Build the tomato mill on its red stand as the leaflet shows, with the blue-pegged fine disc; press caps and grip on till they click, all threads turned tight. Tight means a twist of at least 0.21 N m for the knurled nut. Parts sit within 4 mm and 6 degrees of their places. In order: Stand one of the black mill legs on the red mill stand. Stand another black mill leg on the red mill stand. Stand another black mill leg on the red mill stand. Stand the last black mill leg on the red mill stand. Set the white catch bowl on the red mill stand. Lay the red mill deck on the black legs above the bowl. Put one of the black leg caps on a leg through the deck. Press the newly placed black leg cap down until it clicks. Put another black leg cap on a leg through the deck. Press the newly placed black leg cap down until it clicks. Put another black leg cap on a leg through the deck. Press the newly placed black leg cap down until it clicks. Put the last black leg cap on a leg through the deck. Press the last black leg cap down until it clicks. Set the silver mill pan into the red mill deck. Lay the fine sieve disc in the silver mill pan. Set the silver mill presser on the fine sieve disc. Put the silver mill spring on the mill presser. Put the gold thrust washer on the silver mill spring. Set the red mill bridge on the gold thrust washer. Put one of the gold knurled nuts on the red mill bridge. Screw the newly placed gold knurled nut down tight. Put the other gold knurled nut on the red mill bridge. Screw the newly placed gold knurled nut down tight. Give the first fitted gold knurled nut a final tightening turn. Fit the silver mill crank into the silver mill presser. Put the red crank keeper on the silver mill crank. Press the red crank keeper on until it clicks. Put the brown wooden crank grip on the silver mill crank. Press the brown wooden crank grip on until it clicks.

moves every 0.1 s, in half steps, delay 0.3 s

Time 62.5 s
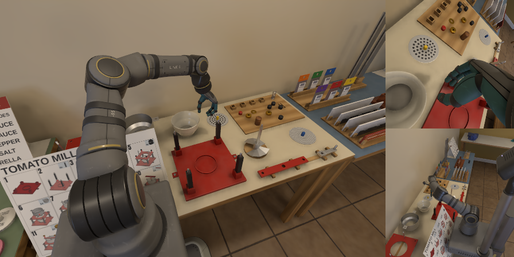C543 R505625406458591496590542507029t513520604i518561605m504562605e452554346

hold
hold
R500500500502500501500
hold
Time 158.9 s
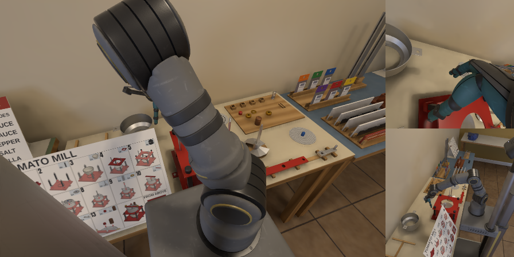C543 R459609382492598483542518589081t513489603i517586605m503589605e476518302

B509554499
B508548499
B508542499
B507535499
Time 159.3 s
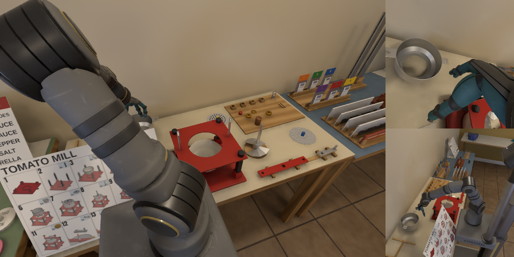C543 R434609379492598483542518589081t513489603i517586605m503589605e451518299

B505528499
B503520500
B502513500
hold
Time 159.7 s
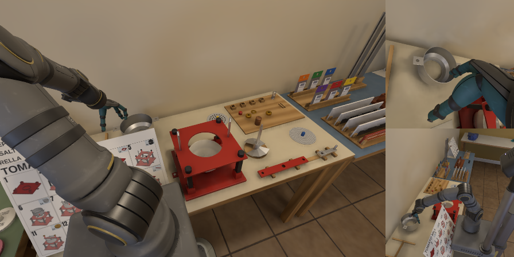C543 R417609377492598483542519589081t513489603i517586605m503589605e436518297

hold
hold
hold
hold
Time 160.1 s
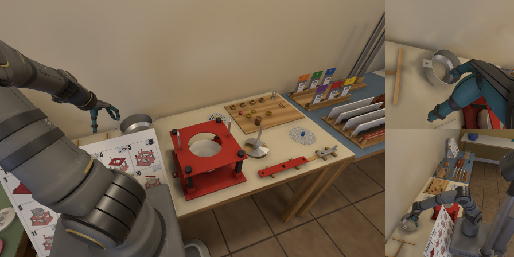C543 R413609376492598483542519589081t513489603i517587605m503589605e433518296

hold
hold
hold
hold
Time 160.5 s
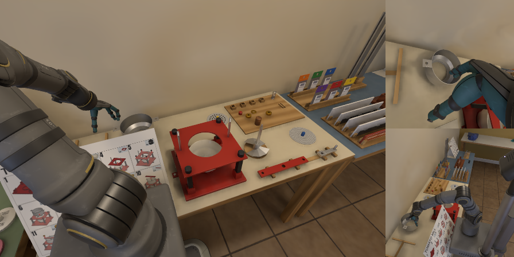C543 R413609376492598483542519589081t513489603i517587605m503589605e433518296

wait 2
R502500505t500502501i501500500m500499500
R510508520497500501500t500511501i501494500m500494500
R521518543495498502500t500517501i500489500m500488500
R535532576492498504500i500489500m500488500
R547544603490496505500t500511500i500490500m500488500
R553552620487496506500t500512500i500488500m500488500
R559554629487496508500t500513500i500489500m500488500
